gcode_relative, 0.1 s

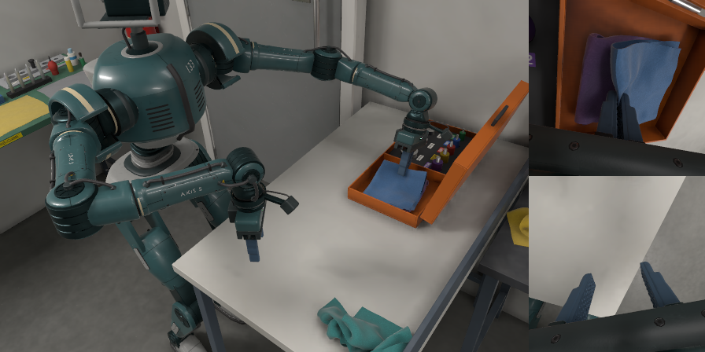R 474 -130 165, 0 1 -100, 56 -83 0, 60. L 555 402 54, 0 -34 -94, 0 -94 34, 3. Base. Camera 968 -587 879, -55 56 -62, 76 64 -9

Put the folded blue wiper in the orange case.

T2 G91 G1 X-0.2 Y1.0 Z-1.6 A0.0 B0.0 C0.0 S4.9
